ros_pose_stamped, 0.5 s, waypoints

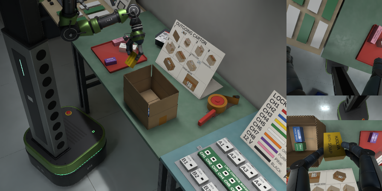R 260 -426 248, -20 6 -98, 23 97 2, 44, tips 0 -33 145, 12 26 146, -12 30 147. L 442 243 198, 21 -13 -97, 1 -99 14, 126, tips 0 103 127, 12 -102 129, -12 -103 129. Base. Camera -947 -1543 1513, 55 47 -69, 66 -75 1
right_pose: {position: {x: 0.2603, y: -0.4255, z: 0.2481}, orientation: {x: -0.112, y: -0.988, z: -0.020, w: 0.103}}
right_gripper: {position: 0.0436}
right_thumb: {thumb_x: 0.0000, thumb_y: -0.0327, thumb_z: 0.1445}
right_index: {index_x: 0.0115, index_y: 0.0257, index_z: 0.1462}
right_middle: {middle_x: -0.0115, middle_y: 0.0303, middle_z: 0.1469}
left_pose: {position: {x: 0.4416, y: 0.2432, z: 0.1977}, orientation: {x: 0.992, y: 0.014, z: 0.104, w: 0.069}}
left_gripper: {position: 0.1261}
left_thumb: {thumb_x: 0.0000, thumb_y: 0.1030, thumb_z: 0.1270}
left_index: {index_x: 0.0115, index_y: -0.1021, index_z: 0.1289}
left_middle: {middle_x: -0.0115, middle_y: -0.1026, middle_z: 0.1286}
base: {forward: 0.0000, left: 0.0000, turn_left: 0.000}

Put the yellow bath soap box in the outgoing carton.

right_pose: {position: {x: 0.2011, y: -0.5540, z: 0.2403}, orientation: {x: -0.146, y: -0.984, z: -0.016, w: 0.105}}
right_gripper: {position: 0.0287}
right_thumb: {thumb_x: 0.0000, thumb_y: -0.0153, thumb_z: 0.1407}
right_index: {index_x: 0.0115, index_y: 0.0138, index_z: 0.1428}
right_middle: {middle_x: -0.0115, middle_y: 0.0116, middle_z: 0.1419}
left_pose: {position: {x: 0.4420, y: 0.2433, z: 0.1976}, orientation: {x: 0.992, y: 0.014, z: 0.104, w: 0.069}}
left_thumb: {thumb_x: 0.0000, thumb_y: 0.1031, thumb_z: 0.1271}
left_index: {index_x: 0.0115, index_y: -0.1024, index_z: 0.1287}
left_middle: {middle_x: -0.0115, middle_y: -0.1029, middle_z: 0.1288}
